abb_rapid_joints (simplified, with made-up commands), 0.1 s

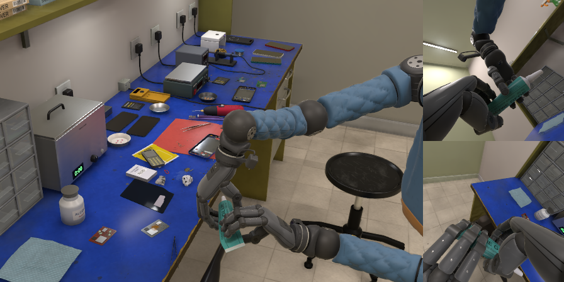R joints 79 12 -44 54 41 -96 43, 682 -162 916, -34 18 -92, 89 -25 -38, 34, tips 17 20 123, 26 73 124, 6 69 124, -14 66 120. L joints 54 -4 -68 59 -80 -45 117, 694 -116 913, 90 -27 -33, -32 9 -94, 30, tips 17 -24 124, 26 -70 125, 6 -70 125, -15 -69 121. Torso joints 299. Camera 1112 643 1616, -38 -79 -48, -91 41 3
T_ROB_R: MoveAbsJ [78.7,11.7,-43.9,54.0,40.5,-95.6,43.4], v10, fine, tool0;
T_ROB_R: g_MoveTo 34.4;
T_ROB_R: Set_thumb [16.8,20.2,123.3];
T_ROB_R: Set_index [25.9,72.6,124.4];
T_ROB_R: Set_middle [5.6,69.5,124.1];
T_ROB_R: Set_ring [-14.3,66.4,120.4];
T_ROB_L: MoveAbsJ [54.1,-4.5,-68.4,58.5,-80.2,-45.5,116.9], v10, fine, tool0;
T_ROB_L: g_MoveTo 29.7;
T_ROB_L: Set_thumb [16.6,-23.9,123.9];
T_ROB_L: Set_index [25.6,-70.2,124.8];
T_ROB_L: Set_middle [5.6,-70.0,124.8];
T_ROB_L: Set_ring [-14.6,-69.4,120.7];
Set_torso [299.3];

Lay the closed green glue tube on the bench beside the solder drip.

T_ROB_R: g_MoveTo 19.8;
T_ROB_R: Set_thumb [17.8,30.9,121.6];
T_ROB_R: Set_index [24.9,65.5,123.0];
T_ROB_R: Set_middle [5.6,67.6,123.8];
T_ROB_R: Set_ring [-14.4,65.5,120.5];
T_ROB_L: MoveAbsJ [54.0,-4.3,-68.3,58.9,-80.1,-45.5,116.5], v20, fine, tool0;
T_ROB_L: g_MoveTo 30.1;
T_ROB_L: Set_thumb [16.7,-23.6,123.9];
T_ROB_L: Set_index [25.9,-70.3,124.8];
T_ROB_L: Set_middle [5.6,-70.3,124.8];
T_ROB_L: Set_ring [-14.7,-70.0,120.7];
